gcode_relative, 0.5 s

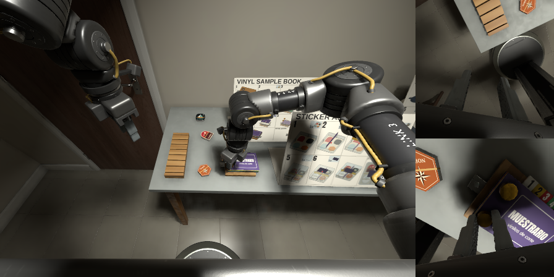R 467 -98 52, 0 0 -100, 75 -66 0, 21. L 410 210 312, 0 0 -100, -64 -77 1, 40. Base. Head 0 50. Camera 127 0 621, 64 0 -77, 0 -100 0

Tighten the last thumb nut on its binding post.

T1 G91 G1 X-0.4 Y0.0 Z-0.2 A0.0 B-0.1 C-26.4 S35.8
